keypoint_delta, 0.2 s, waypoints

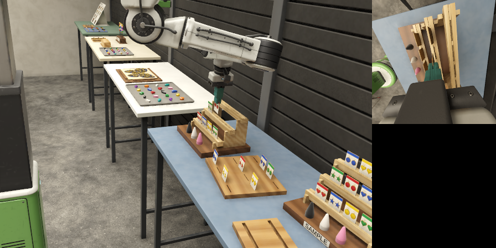R 162 484 1454, -4 99 10, 94 0 34, 1. Base. Camera 671, 2 38 92, 100 -5 0

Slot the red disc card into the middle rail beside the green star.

R502512513504500503496500501 B500500500
